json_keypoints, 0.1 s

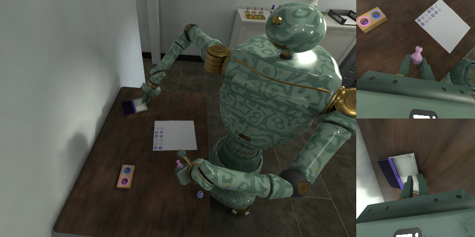R 175 -630 21, 40 -24 -88, -75 47 -47, 14. L 459 -155 110, -21 -58 -79, -94 34 0, 26. Base. Camera 778 32 816, -56 -38 -73, -58 81 3
{"right": {"points": [127.6, -600.4, 127.3, 188.3, -637.9, 29.3, 162.6, -621.6, 13.2]}, "left": {"points": [484.6, -85.5, 203.9, 437.4, -147.4, 109.7, 481.0, -163.1, 109.6]}, "base": [0.0, 0.0, 0.000]}

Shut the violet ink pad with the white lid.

{"right": {"points": [130.3, -601.9, 138.8, 191.1, -639.4, 40.8, 165.5, -623.1, 24.7]}, "left": {"points": [484.7, -85.3, 203.7, 450.0, -151.8, 109.5, 468.8, -158.6, 109.5]}, "base": [-0.1, 0.1, 0.000]}
